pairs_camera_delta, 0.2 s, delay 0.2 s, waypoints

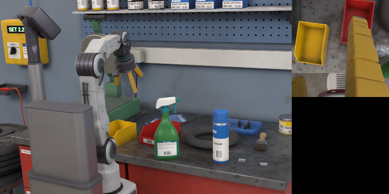R -65 -53 1922, 20 77 61, 96 -3 -27, 101. Camera 1630, -5 -97 -25

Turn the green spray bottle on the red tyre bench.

position x=+75 y=-6 z=-96 rotation rx=-6.3 ry=+9.4 rz=+0.7
